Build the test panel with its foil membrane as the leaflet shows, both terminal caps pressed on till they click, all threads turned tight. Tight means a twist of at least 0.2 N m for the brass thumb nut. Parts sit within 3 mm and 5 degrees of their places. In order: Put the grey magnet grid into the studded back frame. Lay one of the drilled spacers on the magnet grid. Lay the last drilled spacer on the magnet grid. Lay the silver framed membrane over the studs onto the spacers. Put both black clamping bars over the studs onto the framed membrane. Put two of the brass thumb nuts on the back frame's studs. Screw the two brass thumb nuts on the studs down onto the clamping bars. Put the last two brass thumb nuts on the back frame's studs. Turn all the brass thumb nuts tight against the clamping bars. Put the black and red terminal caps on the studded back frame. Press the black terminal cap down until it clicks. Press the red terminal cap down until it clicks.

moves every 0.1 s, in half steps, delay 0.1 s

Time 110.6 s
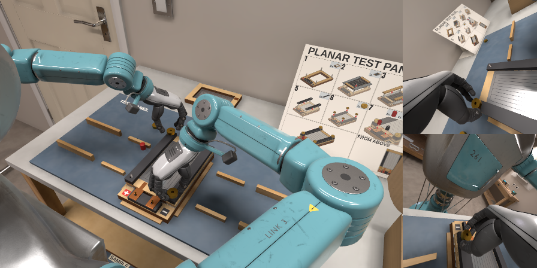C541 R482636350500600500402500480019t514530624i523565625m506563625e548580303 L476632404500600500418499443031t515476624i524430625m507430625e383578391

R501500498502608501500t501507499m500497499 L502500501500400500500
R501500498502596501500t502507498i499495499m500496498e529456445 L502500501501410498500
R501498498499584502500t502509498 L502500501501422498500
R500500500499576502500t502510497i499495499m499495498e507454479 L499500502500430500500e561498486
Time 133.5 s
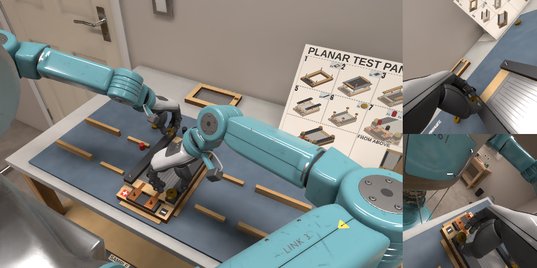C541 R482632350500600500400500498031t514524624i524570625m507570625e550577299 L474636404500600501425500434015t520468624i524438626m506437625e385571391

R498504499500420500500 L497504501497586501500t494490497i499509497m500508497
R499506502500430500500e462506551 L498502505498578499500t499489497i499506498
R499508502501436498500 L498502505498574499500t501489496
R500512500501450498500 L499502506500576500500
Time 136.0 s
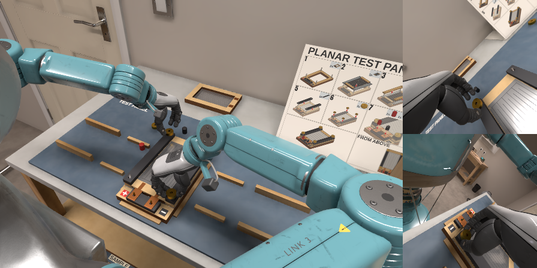C541 R482636350501600500407501538017t514531624i524564625m506562625e554573293 L474632404500600500461500408032t516477624i524429626m506430625e393576390

R499500497499574502500e506466483 L500500500500432500500
R499500497499572502500 L502500501500434500500
R501500498500574500500 L502500501500434500500
R502502501500584500500t505512497i500496499m499489496 L500502500499426502500e566506475
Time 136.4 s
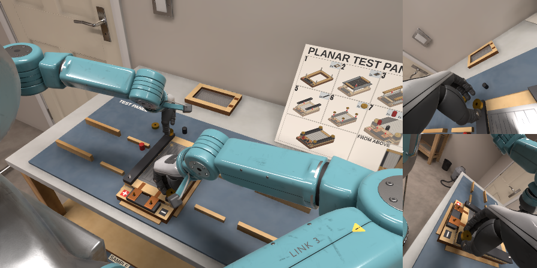C541 R481636349500600500433500574019t512530624i523563625m507566626e554569291 L474632405501600500503500400032t515477624i524429626m506430625e402577387

R504502502500596500500 L500502500499416502500e576490466
R505502502500606500500 L502504501502410501500e580480459
R507502503498614499500 L504504502502406501500
R510502502499618497500t500509497i499499500m497487495e429522600 L502512501500416500500
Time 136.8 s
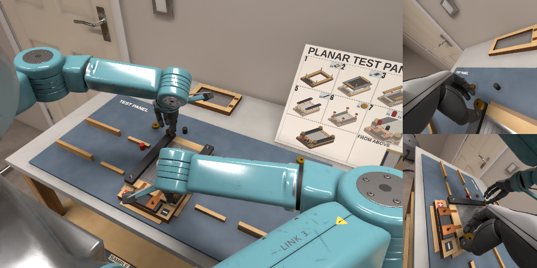C541 R480636349499600500501500600014t517535623i523559624m509569627e548576303 L474632405500600500565500424032t515477624i524429626m506430625e421577378

R507502499498618499500i499498500m498489496e411498601 L502524501500438500500
R502500496499592497500t499502500m498492497e424478578 L497524501502464501500
R504500495498550495500i500498500 L497522503502484501500t503498501
R506502496t500501500m499492497 Lt504497501
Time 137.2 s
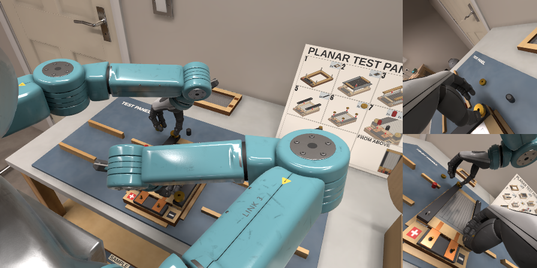C541 R481636350499600502565499576003t516542621i522557624m507562626e535574318 L475633404501600500589499455035t512479624i524429626m506430625e428579372

L498522504t505496501
Rt499491503i501504501m499498499 Lt507496501
Rm499498500
Ri501503501 Lt508496501
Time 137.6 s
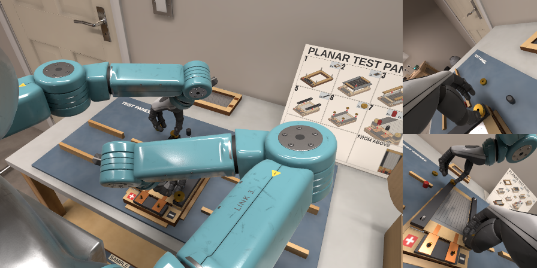C541 R481636350500600502568499574004t516541622i523557624m508562626e534574318 L475633404502600500590498456034t511478624i524429626m506430625e428579372

Rm498496499 Lt508496501
R501502503500500500500m498495498 L501502503500500500500t508496501
Rm498494498 Lt509496500
Rm499494498
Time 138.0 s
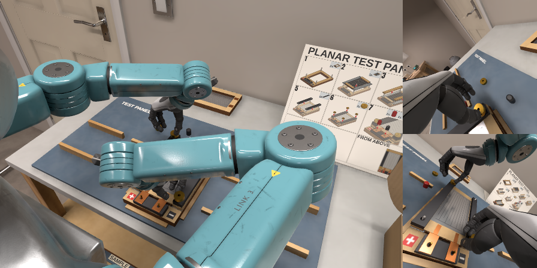C541 R481636350500600502567499574013t515534624i524560625m506563626e534574318 L475633404503600499590497456032t514477625i524429626m506430625e428579373

hold
hold
R503500497t500493500i500506500m500502498e500490500 L500500504501504503500t504497499
R502496496t500490500i500510500m500507498e497480501 L503496503501510503500t503497499
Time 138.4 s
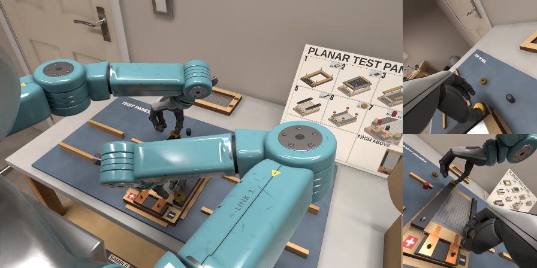C541 R481636351499600503567498574013t515533624i524561625m506561626e534574318 L475633404502600499590498456032t517477625i524429626m506430625e428579373

R502486496m500509498e498472499 L505496502502524501500
R501478498498498499500m500507499e502468496 L508498501502538501500t501497500
R505480498498488499500m500504500e513474486 L512500499501544503500t497501500
R513488495498478499500m500501501e525482474 L514500498501546503500t496502500
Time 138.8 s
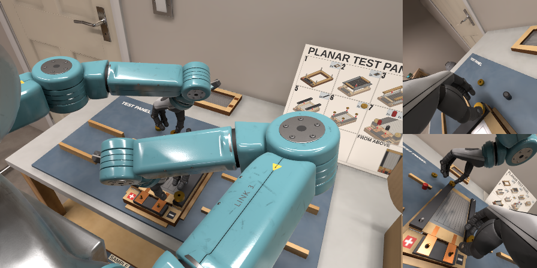C541 R481632350500600502566499575031t515524624i524570625m506571624e535568317 L476632404501600500579499439029t520474624i524429626m506430625e425578375

R521494492496466498500e540484459 L514502498501544503500t496503500
R522500490496460500500m500499501e550494448 L512508499501536503500
R519502491497462501500e548508447 L506516501500522500500t499501500
R517500492498470499500e537510457 L502520501
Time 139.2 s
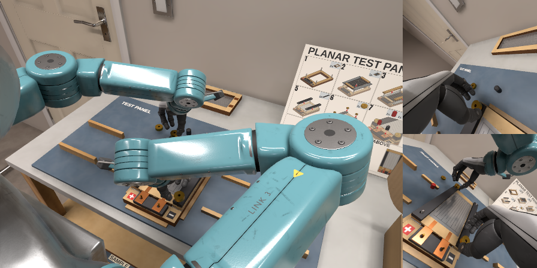C541 R484631348500600500549500587032t515524624i524570625m506571625e541566310 L479633404499600501561501421032t516476624i524429626m506430625e423577377

L500516500
R503500499500494500500 L498510499
L500504500
hold
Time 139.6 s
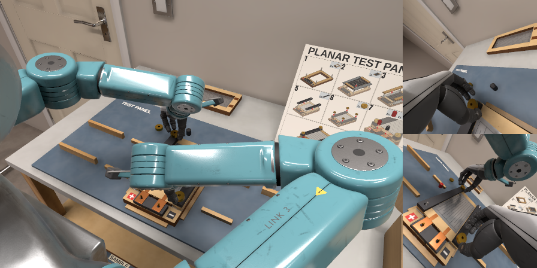C541 R487631348500600499536501593032t515524624i524570625m506570625e546567304 L479636404500600501558501418032t515477624i524429626m506430625e422578377

hold
hold
R500502500500460500500 L499500497t500495500i500506500m500505500
R500502500499418502500 L498498495500502500500t500490500
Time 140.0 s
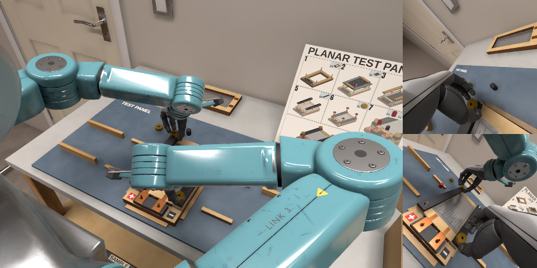C541 R486632348500600499534501594032t515524624i524570625m506570625e546567304 L479636404500600501558501418032t515477624i524429626m506430625e422578377

R501500498499398502500e550492406 L498498495500506500500t500496500i500506500m500505500
R500500500501398503500 L499498497500512500500t499502500i499506500m500505500
R499498502502408501500e516474450 L497500501500518500500t499500500i500503500m500502500
R501498503502418501500 L500500500499524502500t500495499i499502499m500501499
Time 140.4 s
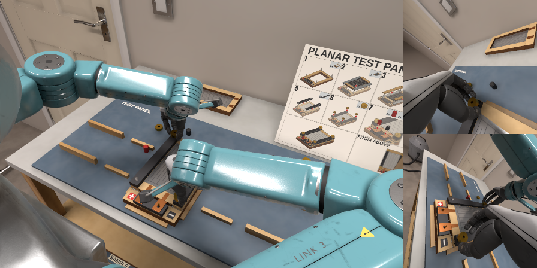C541 R486632347501600498459502591032t515524624i524570625m506570625e555565287 L479636403500600501551501414021t515474625i524438626m506437625e420578379

R501498503501426503500 L500500500497532501500t500490498i499502499m500502499
R501498503501428503500 L500500500498546499500t500489497i499503498
R501500503500430500500e500522511 L499500502500560500500i500505499m500504499e449482526
R498500504500424500500e503550519 L499500502500570500500t500489497i500506498m500504498
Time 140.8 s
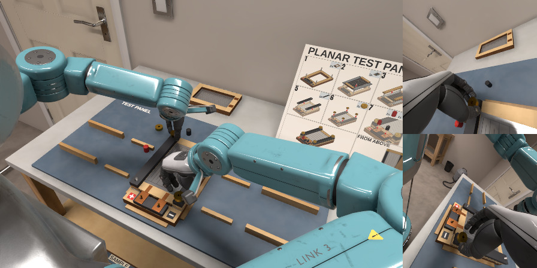C541 R487632348501600499419501558032t515524624i524570625m506570625e555564286 L479636403500600500522500402019t518471624i524437625m506437625e413576383

R498502499500414500500 L497500501500580500500t497487497i499507498m500504498
R498502499499404502500 L497500501500590500500m500505498e422488529
R497498501499400502500 L496500500500596500500t496487496i499504499m500505498
R496500500500398500500 L493500501499596502500m500506498
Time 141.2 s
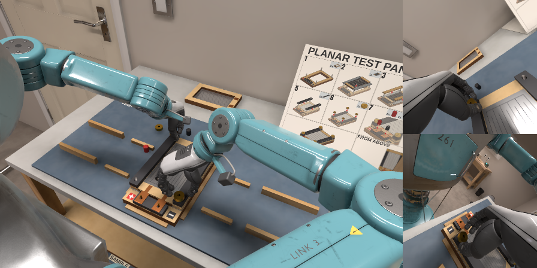C541 R487632348500600499400500497032t515524624i524570625m506570625e552573296 L480636402500600500461500408012t523466624i523442624m506437625e398573389

R496506500502400501500e453516575 L492502503499598502500i500503500e428498514
R497510501502408501500 L493500506500596500500
R500518500500434500500 L493500506500588500500t494492498
R500522500499458497500 L494500508500580500500e477496503
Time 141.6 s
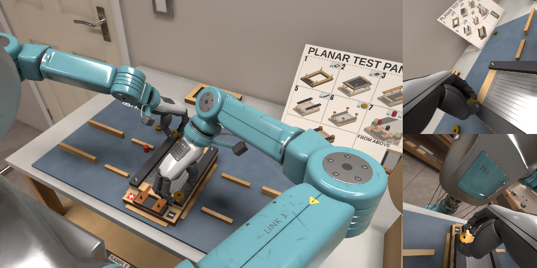C541 R486634348499600499421499439032t515524624i524570625m506570625e543577309 L479636401499600500412500453011t522465623i524442625m506437625e386573391

R500518500501476498500 L496500509500576500500
L498500510500574500500
L498500510498568499500t494490497i499503499m500507498
L500500511498542499500
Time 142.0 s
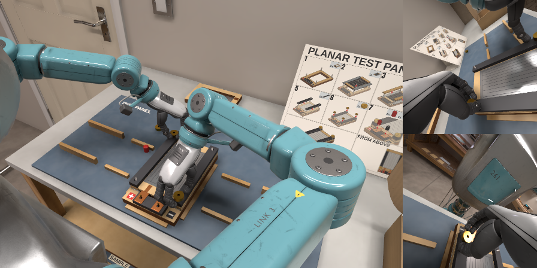C541 R486636348500600500428500431032t515524624i524570625m506570625e541578311 L478636401499600501400499498011t522465623i524442625m506437625e385575391

L500500509500516500500
hold
L499500506500500500500
hold
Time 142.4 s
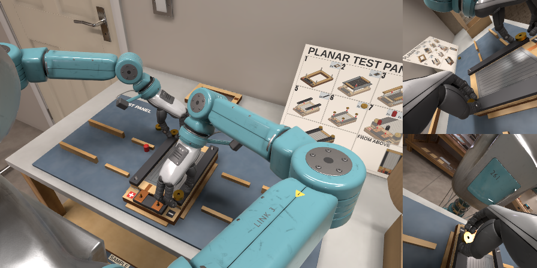C541 R486636348500600500428500431032t515524624i524570625m506570625e541578311 L478636402500600501401500511010t522465624i523442625m506437625e386578391

hold
L500498504t494493498i500501499m500506498
R500496500 L500496504t494501499i500495500m500500499
R500488500 L500488504t494509501i500489501m501495500
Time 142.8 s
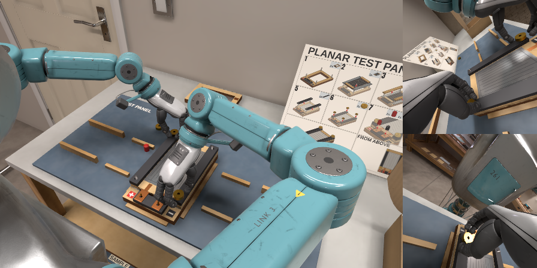C541 R486636348500600500428500431032t515524624i524570625m506570625e542578311 L478636402500600500401500511012t521466624i523441624m506436625e386578391

R499480502 L500478504t494511501i500488501m501493500
R499476502 L501472503t494510501m500494500
R500474500 L502474501t497506500m500497500
R501480498 L501482498t499502500
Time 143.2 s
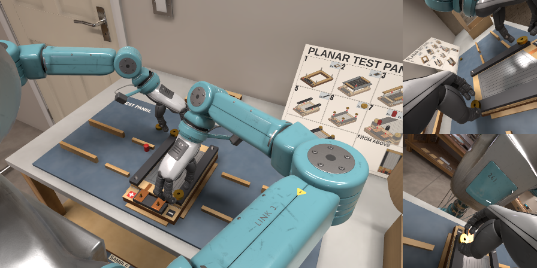C541 R486631348500600500428500431032t515524624i524570625m506570625e542576311 L478631403500600500401500511033t515477625i523430625m506429625e386576391

R500490500 L500492500
L500498500t501499500
hold
hold
hold
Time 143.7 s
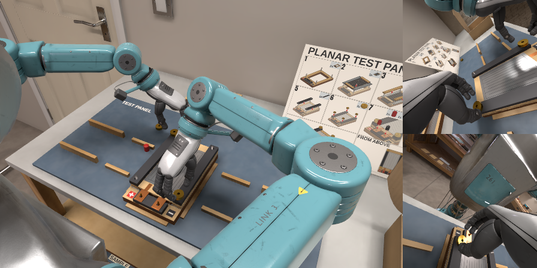C541 R486630348500600500428500431032t515524624i524570625m506570625e542575311 L478630403500600500401500511033t515477625i523429625m506429625e386576391

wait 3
R500496500500506500500e504490495 L503494499500494500500
R500492500500514500500 L503490499500486500500
R502488501500528500500 L500488500500472500500
R500488500500544500500 L499490502500456500500
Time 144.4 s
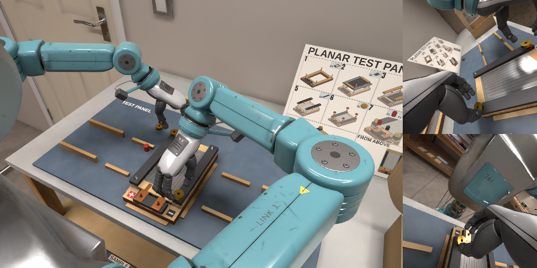C541 R486629348500600500423500436032t515524624i524570625m506570625e543574309 L479629403500600500400500504033t515477625i523429625m506429625e385573391

R500494500500558500500 L500492500500442500500
R500498500500566500500e532490453 L500496500500434500500
R502500501500568500500 L502500501500432500500
R500500500500568500500 L502500501500430500500
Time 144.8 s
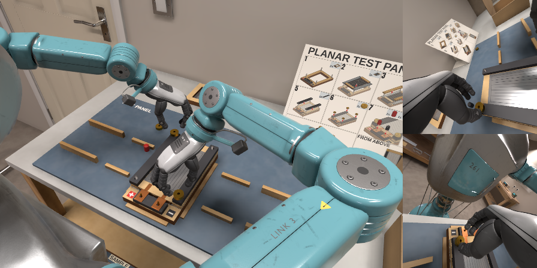C541 R486627348501600500404500473032t515524624i524570625m506570625e550572300 L479627403499600500407499463033t515477625i523429625m506429625e385566390

R500502500500568500500e526484450 L502502501500430500500
R501500503500568500500 L501498503501430498500
R500498500499568502500 L500500500501430498500
R500498500499570502500 L502500501500430500500
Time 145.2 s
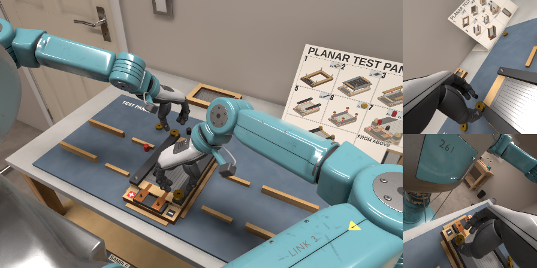C541 R486628348501600499403501522032t515524624i524570625m506570625e555569290 L479627403499600500436500423033t515477625i523429625m506429625e392564389

R500500500500570500500e508460467 L502500501500430500500
R500500500500570500500 L502500501500430500500
R498500499500568500500 L500500500500432500500e559498480
R500500500500568500500 L502500501500432500500
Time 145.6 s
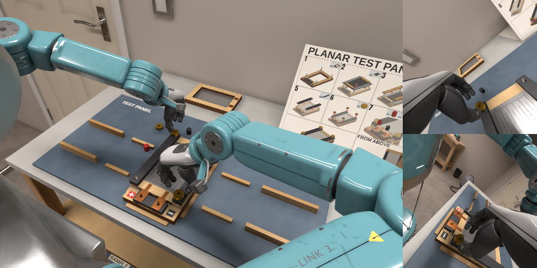C541 R486627348500600499425501566032t515524624i524570625m506570625e555561285 L479627403500600500481500402033t515477625i523429625m506429625e404564386

R499502502500568500500 L501500503502430501500
R499504502500564500500 L502502501502430501500
R499508502500552500500 L502500501500432500500e560512470
R501514503502536501500 L502500501500432500500
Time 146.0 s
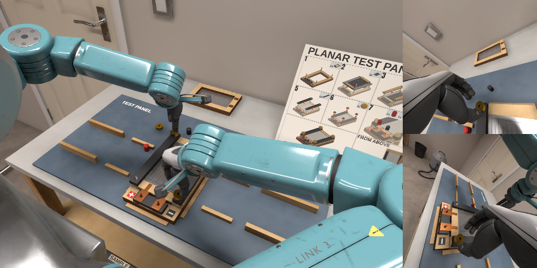C541 R486628348500600499462501593032t515524624i524570625m506570625e554561288 L479627404499600500531500405033t515477625i523429625m506429625e417567380

R499516502502520501500 L499502502502434501500e553534469
R500516500 L500506500502438501500
R500512500 L499514502500452500500
L500520500500466500500
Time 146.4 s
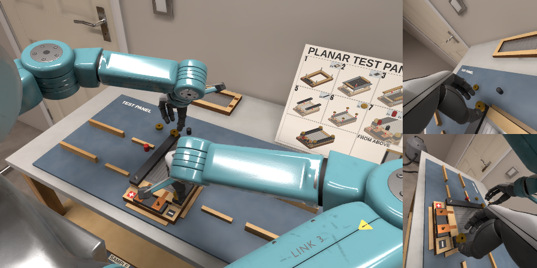C541 R486631349500600500474500597032t515524624i524570625m506570625e554564290 L479628404499600500570500429033t515477625i523429625m506429625e427573374

L500528500500482500500
L502532501
L501528503
L499520502
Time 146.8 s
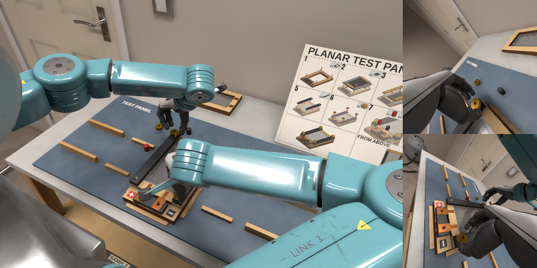C541 R486632349500600500474500597032t515524624i524570625m506570625e554564290 L479633404499600500578500437033t515477625i523429625m506429625e429576372

L500510500
L500506500
L500502500
hold
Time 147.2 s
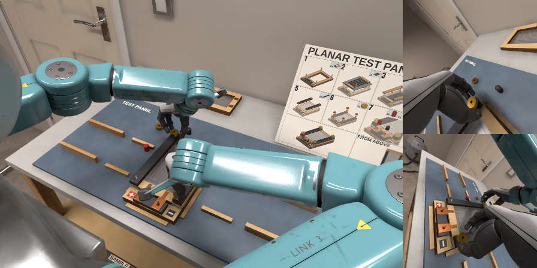C541 R486632349500600500474500597032t515524624i524570625m506570625e554564290 L479636404499600500578500437033t515477625i523429625m506429625e429578372

hold
R500500500498470499500 Lt500494500i500505500m500506500
R500502500498440499500 L497498501i500510500m500510500
R501500503500428500500 Lt500495500i500505500m500505500
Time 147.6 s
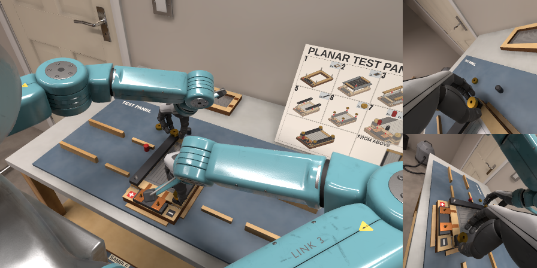C541 R486632348501600499455502589032t515524624i524570625m506570625e555563288 L479636404499600500578500437024t515473625i524434625m507434626e429578372

R501498503501434503500e498476495 L500500500501506498500t500495500i500505500m500499500
R501498503501456503500 L501502498500524500500t500498499i500502500m500503499
L501500498500544500500t501490497i499506498m499509497e460498530
L500500500500558500500t501485495i499508497m499512496
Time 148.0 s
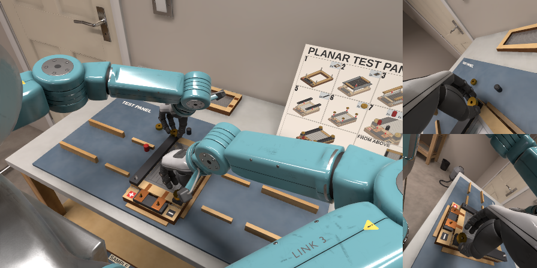C541 R486632349499600499429500570032t515524624i524570625m506570625e554560287 L479636404499600500566501425018t516470624i524438625m506435626e425577376

R498500499 L500500500500564500500t500484495i499508497
L500498500500564500500t499486495i499506498
L500498500500562500500t499486496m500508497
L498498499500540500500
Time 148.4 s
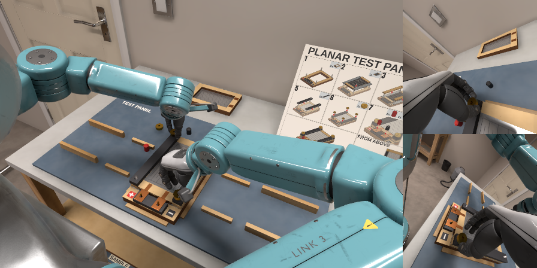C541 R486632349500600499429500570032t515524624i524570625m506570625e554560287 L479636404500600501527501404016t517469624i523439625m506437625e414576383

L500498500500516500500t499485495
L500500500
Lt498486496
hold
Lt499492498i500503499m500504498
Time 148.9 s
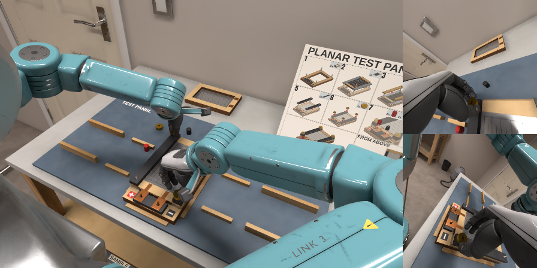C541 R486632349500600499429500571032t515524624i524570625m506570625e554560287 L479636404500600501520501402018t517470624i524438625m506436626e412575383

Lt500499500i500501500m500501500
Lt500501500i500499500m500499500
Lt500501500i500498500m500498500
L500500500t500502500i500498500m500498500
Lt500502500i500497500m500497500
Lt499506500i500494500m500495500
hold
Lt498503500
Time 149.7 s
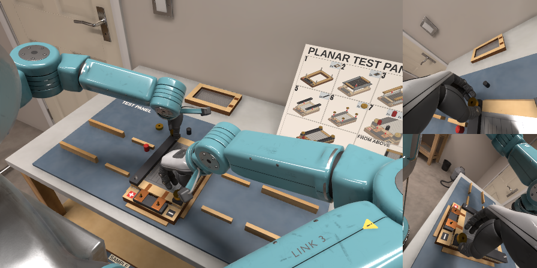C541 R486632349500600499429500571032t515524624i524570625m506570625e554560287 L479636404500600501520501402028t517475624i524433625m506431626e412575383

Li500498501
Lm501500500
Li500499500
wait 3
R502500501501472498500 L498500499500502500500t500495500i500505500m500506500
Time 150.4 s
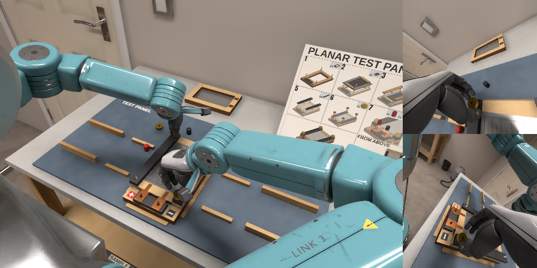C541 R486632349500600499429500571032t515524624i524570625m506570625e554560287 L479636404500600501520501402032t515476624i524430625m507430626e412575383

R502500501501446498500e506536507 L497500501i500510500
R499500502500432500500 L497500503500504500500t500495500i500505500m500506500
R500502500499420502500 L499500502500506500500t500496500i500505500m500505500
R499500502499408502500 L498500499500512500500t500498499i500501499m500501499
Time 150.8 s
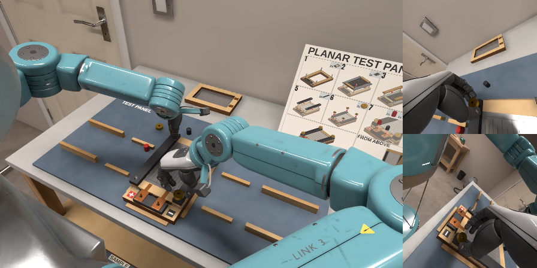C541 R486632349501600499411501546032t515524624i524570625m506570625e555565289 L478636404500600501518501402021t515473625i524437625m507436626e411575384

R497500501501402503500 L500500500500524500500t500494498i499503499m499503498e479488508
R497500501502402501500 L500500500500538500500t500489496i499505498m499505497
R497504501502402501500e456516570 L499500502500560500500t500488497
R499510502500408500500 L497500501500578500500i499505499m500505498
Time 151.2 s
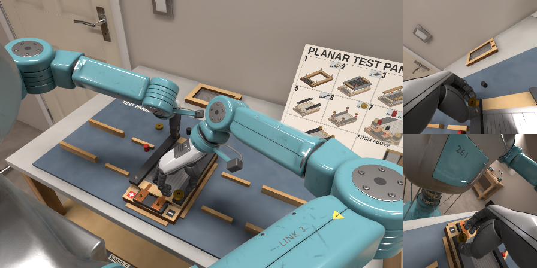C541 R486632349500600500404499472032t515524624i524570625m506570625e547574304 L479636404500600501496501400018t516470624i524438625m506437625e404573387

R499520502500428500500 L497500501498588499500i499505499
R500524500501454498500 L497500501498590499500t499489497e429494517
R501518498501478498500 L497500501500590500500t498489497
L497500501500588500500
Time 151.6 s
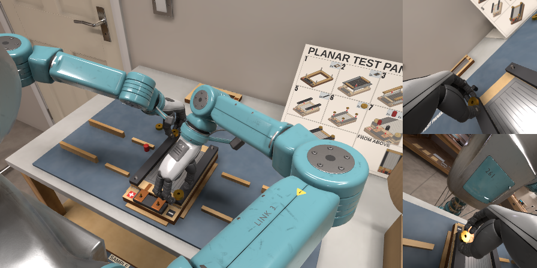C541 R486635349499600499426499432032t515524624i524570625m506570625e541577312 L478636404500600500439500421018t517470624i524438625m506437625e390572390

L499500502500586500500
L499500502500584500500
L498500504500582500500
L498500504500578500500
